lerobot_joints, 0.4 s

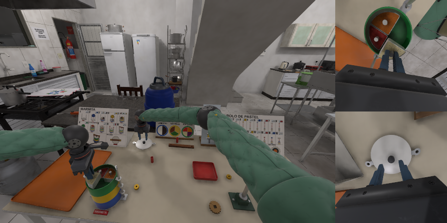R joints 85 13 -105 59 -86 73 64, 973 -5 62, 0 0 -100, -31 -95 0, 42. L joints 103 57 -112 130 88 -77 163, 589 232 206, 0 0 -100, -100 -3 0, 12. Torso joints 702. Base. Camera 155 -17 710, 87 -20 -46, -22 -98 0
{"right_j1.pos": 85.3, "right_j2.pos": 12.8, "right_j3.pos": -105.4, "right_j4.pos": 58.9, "right_j5.pos": -85.7, "right_j6.pos": 73.3, "right_j7.pos": 64.2, "right_grip.pos": 38, "left_j1.pos": 103.4, "left_j2.pos": 57.3, "left_j3.pos": -112.0, "left_j4.pos": 129.9, "left_j5.pos": 88.0, "left_j6.pos": -77.0, "left_j7.pos": 163.1, "left_grip.pos": 11, "t1.pos": 701.7, "forward.pos": 0.0, "left.pos": 0.0, "turn_left.pos": 0.0}

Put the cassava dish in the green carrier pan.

{"right_j1.pos": 85.5, "right_j2.pos": 12.8, "right_j3.pos": -105.4, "right_j4.pos": 59.0, "right_j5.pos": -85.6, "right_j6.pos": 73.4, "right_j7.pos": 64.3, "right_grip.pos": 38, "left_j1.pos": 100.8, "left_j2.pos": 56.9, "left_j3.pos": -114.0, "left_j4.pos": 129.4, "left_j5.pos": 84.3, "left_j6.pos": -74.5, "left_j7.pos": 163.7, "left_grip.pos": 0, "t1.pos": 699.9, "forward.pos": 0.0, "left.pos": 0.0, "turn_left.pos": 0.0}
